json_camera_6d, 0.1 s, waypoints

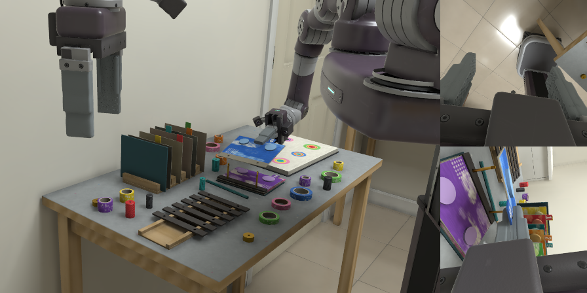R 112 -11 1330, -55 49 -68, -12 -85 -51, 1. L -147 -39 566, -6 95 32, 8 -32 95, 94. Base. Camera 515, 6 -95 -32
{"right": {"position": [0.112, -0.011, 1.330], "rotation": [0.828, 0.200, -0.523, -0.118, -0.851, -0.512], "gripper": 0.001}, "left": {"position": [-0.147, -0.039, 0.566], "rotation": [-0.995, -0.082, 0.058, 0.081, -0.316, 0.945], "gripper": 0.094}, "base": [0.000, 0.000, 0.000]}

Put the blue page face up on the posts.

{"right": {"position": [0.113, 0.002, 1.334], "rotation": [0.833, 0.222, -0.507, -0.106, -0.835, -0.540], "gripper": 0.000}, "left": {"position": [-0.147, -0.039, 0.565], "rotation": [-0.995, -0.084, 0.057, 0.081, -0.316, 0.945], "gripper": 0.094}, "base": [0.000, 0.000, 0.000]}
